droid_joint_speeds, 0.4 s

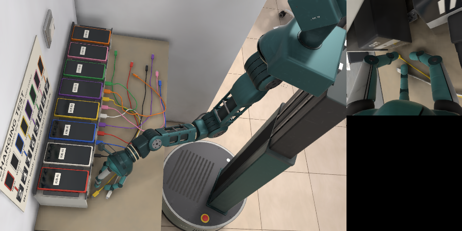R joints -47 7 97 37 -27 144, 408 434 25, 31 60 -73, -33 -65 -68, 29, tips 0 -24 152, 19 11 152, -19 11 152. Torso joints 663. Base. Camera 205 733 1228, 7 -49 -87, -89 -41 17

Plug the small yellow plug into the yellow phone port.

[-0.07, -0.01, 0.01, -0.15, 0.02, 0.14, 0.67, 0.000, -0.007, 0.000, 0.006, 0.005, 0.000, -0.007, 0.004, 0.002, 0.000, 0.000, 0.000, 0.000]
